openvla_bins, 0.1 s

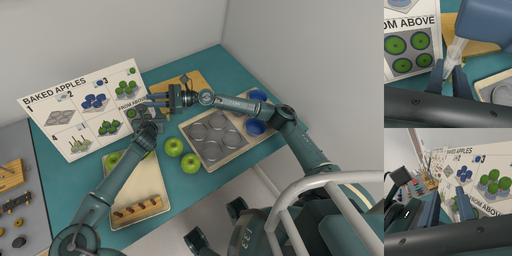R -157 -101 693, -100 7 -6, -9 -86 51, 27. L -158 -47 777, -4 -42 91, 100 -2 3, 15. Base. Camera 774, 2 -51 -86

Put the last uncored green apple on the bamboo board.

128 132 135 128 128 128 62 128 128 128 128 128 128 0 128 128 128
